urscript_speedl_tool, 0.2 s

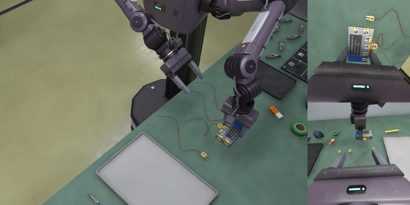R 159 855 809, 67 51 -54, -63 0 -78, 82. L 301 943 675, 1 100 1, -75 0 67, 60. Camera 1059, 2 77 64, 100 -2 0

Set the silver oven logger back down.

speedl(in_tool([0.000, 0.000, 0.000, 0.00, 0.00, 0.00]), a=5) # right
rq_move(65) # right
speedl(in_tool([0.001, -0.062, 0.206, 0.00, 0.00, 0.00]), a=5) # left
rq_move(166) # left
